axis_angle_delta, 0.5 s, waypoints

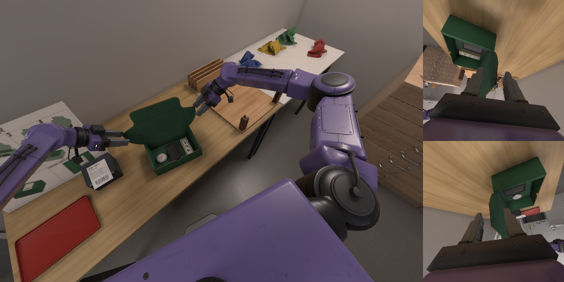R 593 -201 174, 14 67 -73, -98 21 0, 46. L 582 140 175, 18 -66 -73, 96 27 -1, 45. Base. Camera 112 -32 694, 48 -24 -85, -45 -89 0

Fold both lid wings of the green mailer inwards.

right position: -0.2 2.1 -2.2; rotation: -0.34 0.94 0.00 0.7
left position: 0.0 -2.0 -2.2; rotation: 0.43 0.63 -0.65 0.6
base: 0.0 0.0 0.0
